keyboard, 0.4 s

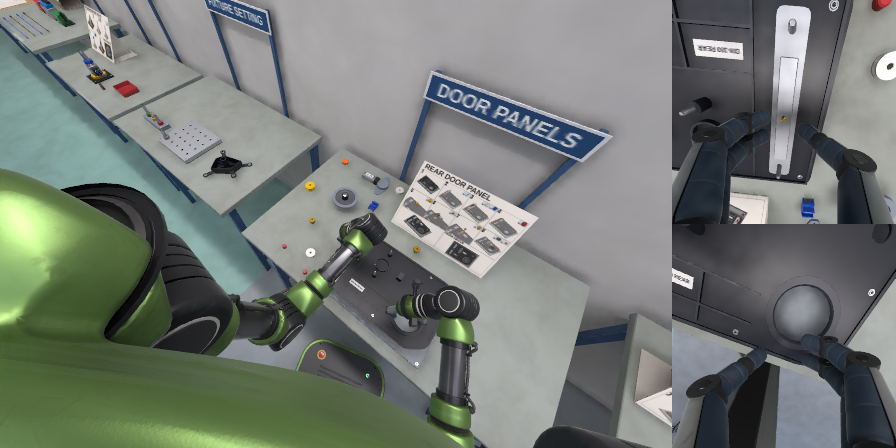R 210 796 152, 0 100 0, 98 0 -19, 37, tips 0 -28 145, 12 27 147, -12 27 147. L 57 829 395, 4 100 -3, -76 5 64, 29, tips 0 24 146, 12 -23 146, -12 -23 147. Base. Camera 930, 0 85 53, 100 0 0

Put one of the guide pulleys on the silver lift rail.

R> d1 s3 L> d1 r1 s3 B 17 13 0.0
